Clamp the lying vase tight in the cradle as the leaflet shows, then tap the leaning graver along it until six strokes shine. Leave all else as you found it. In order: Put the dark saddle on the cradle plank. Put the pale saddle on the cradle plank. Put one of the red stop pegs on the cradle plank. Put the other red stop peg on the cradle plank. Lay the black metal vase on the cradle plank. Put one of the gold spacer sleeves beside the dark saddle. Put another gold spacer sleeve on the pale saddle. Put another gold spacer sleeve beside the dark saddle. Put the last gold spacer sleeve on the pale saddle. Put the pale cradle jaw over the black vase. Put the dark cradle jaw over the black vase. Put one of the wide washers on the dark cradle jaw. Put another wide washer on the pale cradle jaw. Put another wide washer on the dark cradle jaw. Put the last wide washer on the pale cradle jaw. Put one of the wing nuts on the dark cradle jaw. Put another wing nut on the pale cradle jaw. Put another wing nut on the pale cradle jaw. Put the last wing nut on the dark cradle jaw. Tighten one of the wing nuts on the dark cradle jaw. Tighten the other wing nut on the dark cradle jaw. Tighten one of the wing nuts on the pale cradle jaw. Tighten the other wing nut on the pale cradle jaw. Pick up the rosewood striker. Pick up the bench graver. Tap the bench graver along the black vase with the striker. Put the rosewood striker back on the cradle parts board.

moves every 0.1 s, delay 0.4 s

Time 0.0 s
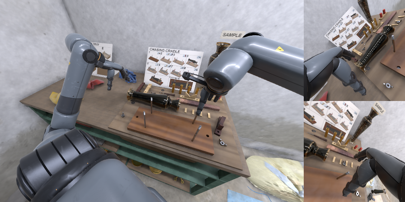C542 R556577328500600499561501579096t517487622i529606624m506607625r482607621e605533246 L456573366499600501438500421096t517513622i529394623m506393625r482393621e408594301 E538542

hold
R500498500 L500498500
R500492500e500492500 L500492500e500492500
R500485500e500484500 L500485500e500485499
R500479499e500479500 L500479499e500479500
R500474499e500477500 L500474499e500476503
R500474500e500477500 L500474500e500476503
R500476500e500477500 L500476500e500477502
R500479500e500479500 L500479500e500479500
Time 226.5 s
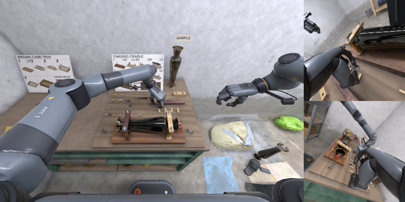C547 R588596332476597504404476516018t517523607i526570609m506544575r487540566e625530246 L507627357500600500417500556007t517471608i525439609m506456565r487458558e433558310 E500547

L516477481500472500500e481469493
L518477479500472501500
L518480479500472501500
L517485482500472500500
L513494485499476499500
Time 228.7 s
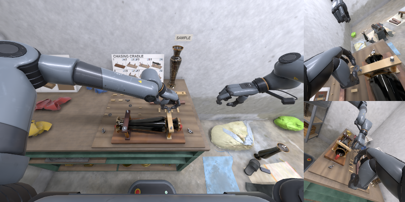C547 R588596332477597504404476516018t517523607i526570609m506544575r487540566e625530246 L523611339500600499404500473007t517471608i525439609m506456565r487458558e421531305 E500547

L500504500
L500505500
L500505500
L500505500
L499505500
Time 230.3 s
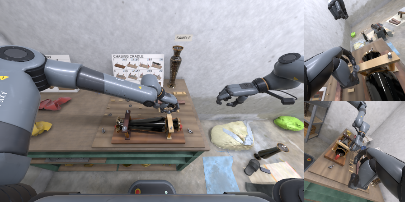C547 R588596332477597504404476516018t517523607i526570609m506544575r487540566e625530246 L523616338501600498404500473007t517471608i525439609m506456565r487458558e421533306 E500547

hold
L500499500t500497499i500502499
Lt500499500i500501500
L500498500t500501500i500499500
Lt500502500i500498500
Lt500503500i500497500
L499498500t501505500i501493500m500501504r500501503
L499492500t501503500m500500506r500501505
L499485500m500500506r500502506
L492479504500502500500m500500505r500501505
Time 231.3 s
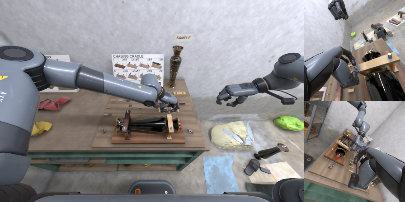C547 R588596332476597504404476516018t517523607i526570609m506544575r487540566e625530246 L523616338501600498404500473008t517472608i525439609m506456565r487458558e421533305 E500547

L483479509500504500500m500500504
L472494517500506500500r500500502
L464513522499507500500
L461523524499508500500
L461524525500508500500e485523496
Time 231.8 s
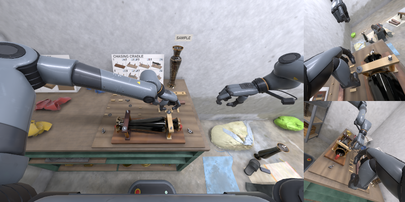C547 R588596332476597504404476516018t517523607i526570609m506544575r487540566e624530246 L521610339501600498403500474016t517476608i526432609m506456572r487460564e419531304 E500547

L461524525501508500500e489522497
L462524525501508500500e491523497
L461524525501508500500e494525499
L461524525501508500500e497521500
L461525525500508499500
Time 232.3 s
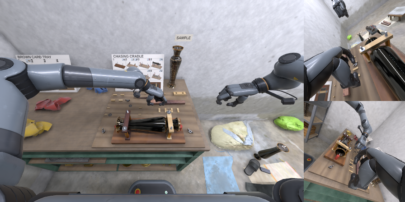C547 R588596332477597504404476516018t517523607i526570609m506544575r487540566e625530246 L503616350500600498401500486016t517476608i526432609m506456574r487460566e410539301 E500547

L462524525500508499500
L461525524501508500500
L463524524501508500500
L468521521501506500500
L474517517501505500500e516511506
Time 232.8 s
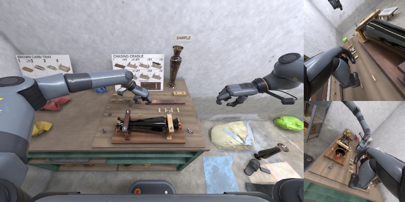C547 R588596332477597504404476516018t517523607i526570609m506544575r487540566e625530246 L481629363500600499400500501016t517476608i526432609m506456574r487460566e407551300 E500547

L481512512501504501500
L488507508
L492505505500501501500
L494503503500501500500
L497501502
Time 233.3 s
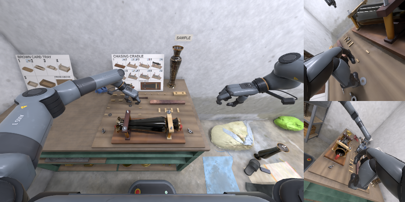C547 R588596332477597504404476516018t517523607i526570609m506544575r487540566e625530246 L463641374501600500401501514016t517476608i526432609m506456574r487460566e413562303 E500547

hold
hold
hold
hold
L499505499
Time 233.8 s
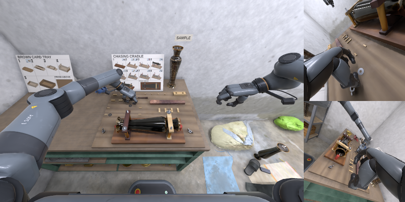C547 R588596332477597504404476516018t517523607i526570609m506544575r487540566e625530246 L458643376500600499401500517016t517476608i526432609m506456574r487460566e417564304 E500547

L498510499
L498511498
L498510498501500500500
L498508499
L499505499
L500502500
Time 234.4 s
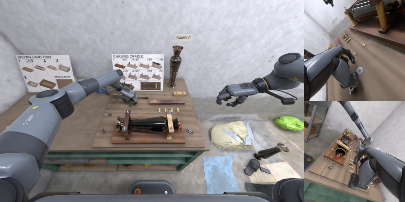C547 R588596332477597504404476516018t517523607i526570609m506544575r487540566e625530246 L458645376500600500401500517016t517476608i526432609m506456574r487460566e418566304 E500547

hold
hold
hold
hold
L500501500
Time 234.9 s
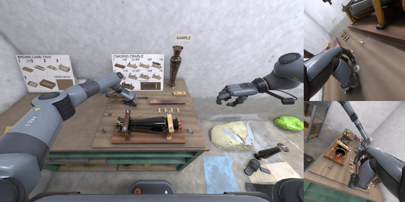C547 R588596332477597504404476516018t517523607i526570609m506544575r487540566e625530246 L457649376500600501401500517016t517476608i526432609m506456574r487460566e418567304 E500547

L500503500
L500504499
L500500500
hold
L500500500
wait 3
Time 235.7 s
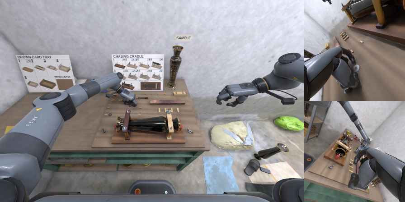C547 R588596332477597504404476516018t517523607i526570609m506544575r487540566e625530246 L457649376500600501401500517015t517476607i526432609m506456574r487460566e419568304 E500547

L498499498
L498499497
L498500498
hold
hold
hold
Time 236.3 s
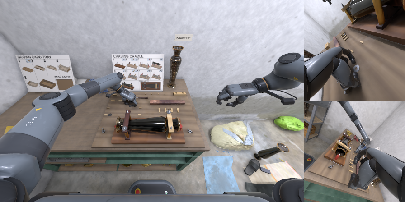C547 R588596332476597504404476516018t517523607i526570609m506544575r487540566e625530246 L457649376500600501401500517016t517476608i526432609m506456574r487460566e418568304 E500547

Lt500495500i500505500
hold
Li500505500
Lt500498500i500505500
Li500505500
Lt500498500i500505500
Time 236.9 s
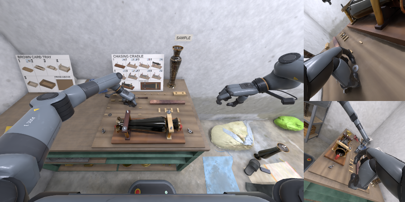C547 R588596332476597504404476516018t517523607i526570609m506544575r487540566e625530246 L456649375500600501401500517014t517475608i526433609m506456574r487460566e417568303 E500547

Lt500501499i500501499
L500501500t500498498i500503497m500500498r500500498
Lm500500497r500500497
L500501500t501495498i500504498
Lt501496499m500500497r500500497
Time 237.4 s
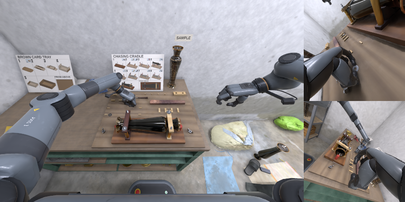C547 R588596332476597504404476516018t517523607i526570609m506544575r487540566e625530246 L457649375500600501401500517007t517472608i525439610m506456574r487460566e417568303 E500547

L500502499m500500497r500500497
Lm500500497
Lm500500497r500500497
hold
Lt501497499m500500497r500499498
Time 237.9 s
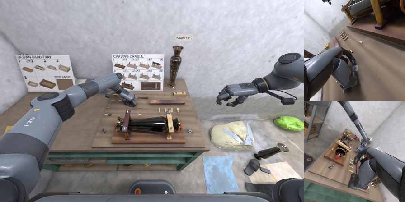C547 R588596332477597504404476516018t517523607i526570609m506544575r487540566e625530246 L457649375500600501401500517007t517471607i525439609m506456571r487460563e417568303 E500547

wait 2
L500494499
L500485499
L500478499
L500477498
L500477496
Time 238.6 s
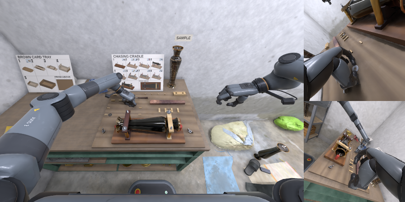C547 R588596332476597504404476516018t517523607i526570609m506544575r487540566e625530246 L457649375500600501401500517007t517471607i525439609m506456566r487459559e417568303 E500547

L501478495
L502478493e488485496
L502477491
L503473486500496500500
L505470480499491501500
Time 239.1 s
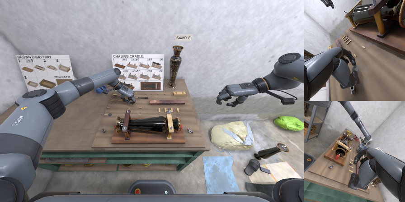C547 R588596332476597504404476516018t517523607i526570609m506544575r487540566e625530246 L457639374500600501401500516007t517471608i525439609m506456565r487459559e411563302 E500547

L507467470499487501500
L509466462500485500500e467468471
L510468457500485500500
L511469455499486500500
L511473456499486500500
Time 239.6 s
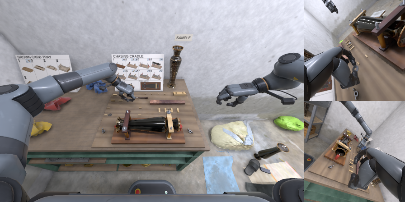C547 R588596332476597504404476516018t517523607i526570609m506544575r487540566e625530246 L459626368499600501401499510007t517471608i525439609m506456565r487459559e401553296 E500547

L510479461499486500500
L507495472499491500500
L504509485499496500500
L502514494
L500511499
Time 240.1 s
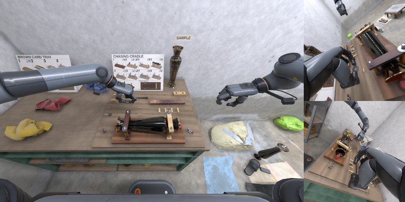C547 R588596332476597504404476516018t517523607i526570609m506544575r487540566e625530246 L464609346499600501402500482007t517471608i525439609m506456565r487459559e386538278 E500547

hold
hold
hold
hold
hold
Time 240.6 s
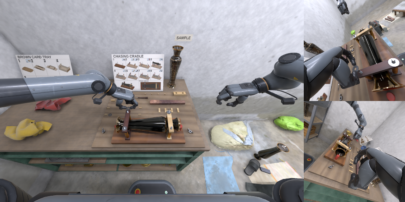C547 R588596332477597504404476516018t517523607i526570609m506544575r487540566e625530246 L467610338499600500403499474007t517471608i525439609m506456565r487459559e383536273 E500547

L499500499
L498500497
L497501496
L496501495
L497501495
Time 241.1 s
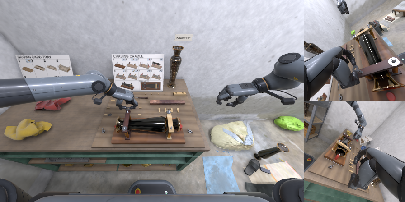C547 R588596332477597504404476516018t517523607i526570609m506544575r487540566e625530246 L467611338500600500403500474007t517471608i525439609m506456565r487459559e383537274 E500547

hold
L499501499
L499502500
L500504500
L500505500
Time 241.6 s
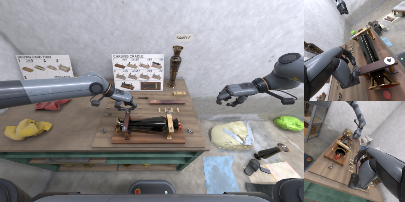C547 R588596332477597504404476516018t517523607i526570609m506544575r487540566e625530246 L465611336500600500403500474007t517471608i525439609m506456565r487459559e382536272 E500547

L500505500
L500504500e501497501
L500504500
L500504500
L500505500
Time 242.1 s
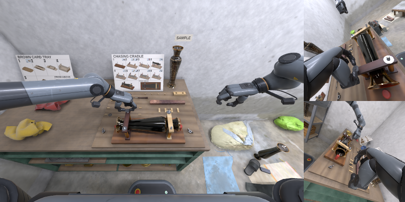C547 R588596332477597504404476516018t517523607i526570609m506544575r487540566e625530246 L465613336499600500403500474007t517471608i525439609m506456565r487459559e382537272 E500547

L500505500
L500504500
hold
L500501500
hold
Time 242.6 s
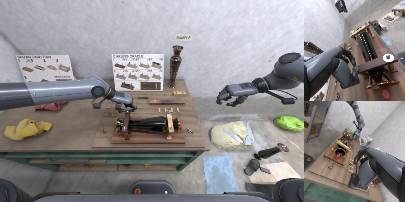C547 R588596332477597504404476516018t517523607i526570609m506544575r487540566e625530246 L465615336499600500403500474007t517471608i525439609m506456565r487459559e383537273 E500547

hold
L500499500t501497499i500503499r500499499
Lt500499500i500501500r500499500
L500498500t500501500i500499500r500501500
Lt500502500i500498500r500501501
L500498500t500503500i500497500
L500498499t500505500i501493500m500500504r500500503
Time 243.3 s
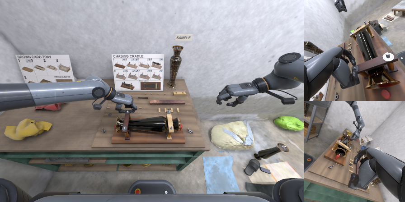C547 R588596332477597504404476516018t517523607i526570609m506544575r487540566e625530246 L465616336499600500403500474007t517471608i525439609m506456565r487459558e383537273 E500547

L500493499t500503500m500500506r500501505
L500486500t500501500m500500506r500501506
L497476503500499500500m500500505
L491470507500496500500m500500504r500500503
L481476515500489500500
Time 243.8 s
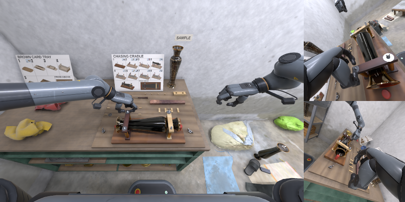C547 R588596332477597504404476516018t517523607i526570609m506544575r487540566e625530246 L465615336500600500403500474012t517475608i526436609m506456566r487459560e383537273 E500547

L473486522500482500500
L467493528500478500500
L464496531500476500500
L464497531500477500500
L464496531500477500500
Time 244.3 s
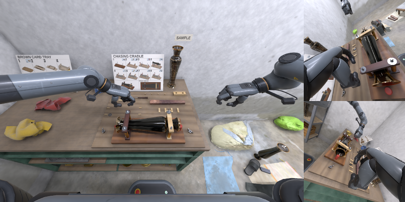C547 R588596332476597504404476516018t517523607i526570609m506544575r487540566e625530246 L462605338500600500405500470015t517476608i526432609m506456574r487460566e381533268 E500547

L463496531500477500500e500498499
L464497530500477501500e501497501
L470497526500480501500
L476498521501484500500
L482498515501489500500
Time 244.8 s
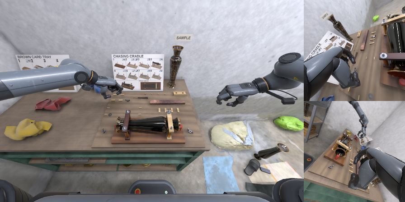C547 R588596332477597504404476516018t517523607i526570609m506544575r487540566e625530246 L442601355500600500428500431015t517476608i526432609m506456575r487460566e380533264 E500547

L488498509501493500500
L492499506500495501500
L495500504500497501500
L498500502500498500500
hold
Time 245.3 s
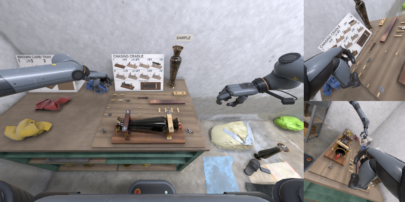C547 R588596332477597504404476516018t517523607i526570609m506544575r487540566e625530246 L427600367500600500454500411015t517476608i526432609m506456575r487460566e380532266 E500547

L500499500
hold
hold
hold
B496500500
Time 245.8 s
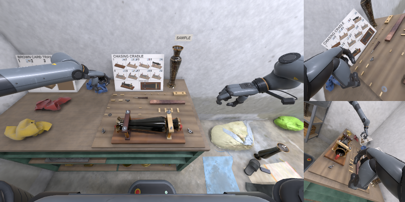C547 R588596332477597504404476516018t517523607i526570609m506544575r487540566e625530246 L424599369500600500459500409015t517476608i526432609m506456575r487460566e380533266 E500547

B484500500
B470500500
B463500500
L500496494 B468500499
B482500499
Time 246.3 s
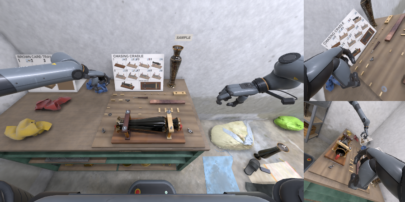C547 R588596332477597504404476516018t517523607i526570609m506544575r487540566e625530246 L424600369500600499459499409015t517476608i526432609m506456575r487460566e380533266 E500547

hold
hold
hold
hold
hold
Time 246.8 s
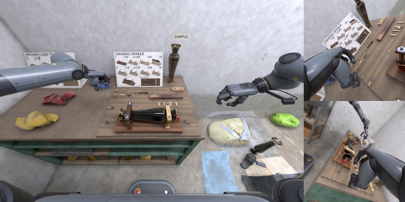C547 R588595333477597505404476516018t517523607i526570609m506544575r487540566e625531249 L424598370500600501459501409015t517476608i526432609m506456575r487460566e380533269 E500547

hold
hold
hold
hold
L500493498
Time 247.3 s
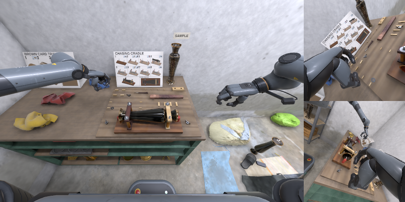C547 R588596332477597505404476516018t517523607i526570609m506544575r487540566e625530247 L424599369500600500459500409015t517476608i526432609m506456575r487460566e381533267 E500547

L500491498
L499510500
L499534501
L499545501
L499541501501500499500
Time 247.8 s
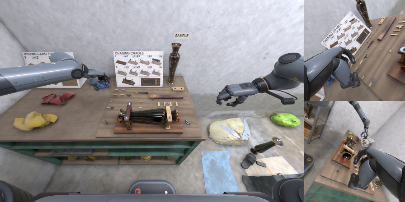C547 R588596332477597504404476516018t517523607i526570609m506544575r487540566e625530246 L424598369500600500459500409015t517476608i526432609m506456575r487460566e381533266 E500547

L499538500
L500535499
L500535500
L500535501e503513509
L500535501e504513510
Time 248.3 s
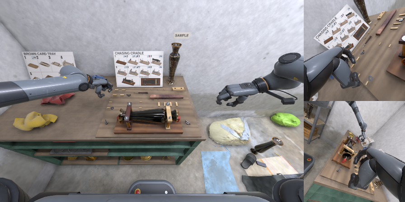C547 R588596332477597504404476516018t517523607i526570609m506544575r487540566e625530246 L424615369500600500459500409015t517476608i526431609m506456575r487460566e381537268 E500547

L499533500
L500527500
L500521500
L500513500
L500508500
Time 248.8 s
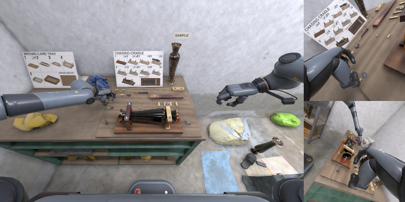C547 R588596332477597504404476516018t517523607i526570609m506544575r487540566e625530246 L424634369500600500458500409015t517476608i526431609m506456575r487460566e382544273 E500547

hold
L500501500500499500500
L500500499
hold
hold
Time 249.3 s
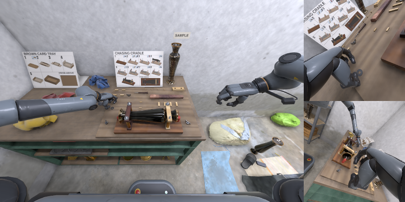C547 R588596332477597504404476516018t517523607i526570609m506544575r487540566e625530246 L424643369500600500458500409015t517476608i526431609m506456575r487460566e383550276 E500547

hold
L499505499
L498510498
L498511498
L498510498
L499508498
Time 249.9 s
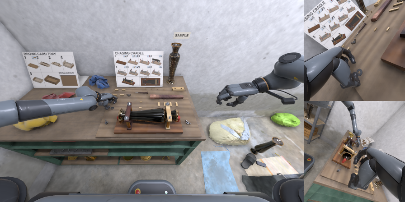C547 R588596332477597504404476516018t517523607i526570609m506544575r487540566e625530246 L424643369500600500459500409015t517476608i526431609m506456575r487460566e383550276 E500547

L499505499500501501500
hold
L500501500500500500500
hold
hold
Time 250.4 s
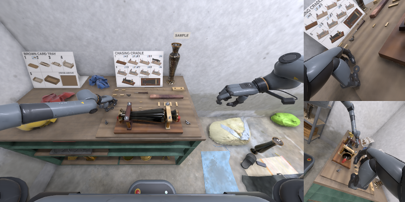C547 R588596332477597504404476516018t517523607i526570609m506544575r487540566e625530246 L423648368500600500459500409015t517476608i526431609m506456575r487460566e383553276 E500547

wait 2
L500502500
L500503500
L500503499
L500500500
hold
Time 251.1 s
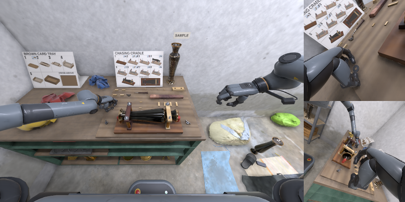C547 R588596332477597504404476516018t517523607i526570609m506544575r487540566e625530246 L423648368500600500458500409015t517476608i526431609m506456575r487460566e383553276 E500547

L500500500
hold
hold
hold
Lt500495500i499505500
L499501499
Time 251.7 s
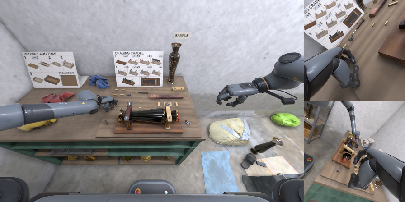C547 R588596332477597504404476516018t517523607i526570609m506544575r487540566e625530246 L423649368500600500458500409015t517476608i526432609m506456575r487460566e383553276 E500547

Li499505500
L500502500i499505500
Li500505500
L500502500t500502500i500501500
Lt501499499i500502498m500500498r500500499
Li500502498m500500497r500500497
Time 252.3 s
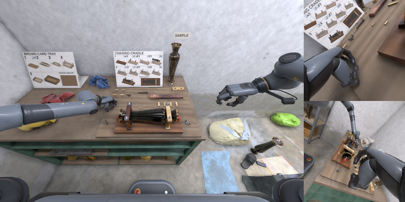C547 R588596332476597504404476516018t517523607i526570609m506544575r487540566e625530246 L423649368500600500458500409008t517471608i525437609m506456575r487460566e383554276 E500547

Lt501496499i500504499
Lt500497499m500500497r500500497
Lm500500497r500500497
Lm500500497
Li500504498m500500497r500500497
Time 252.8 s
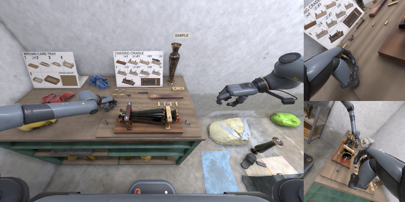C547 R588596332476597504404476516018t517523607i526570609m506544575r487540566e625530246 L423649368500600500458500409008t517472607i525438609m506456572r487460565e383554276 E500547

L500498499
L500491499m500500497r500499498
L500483500
L500478500
L501477500t501497499m500499499r500499499
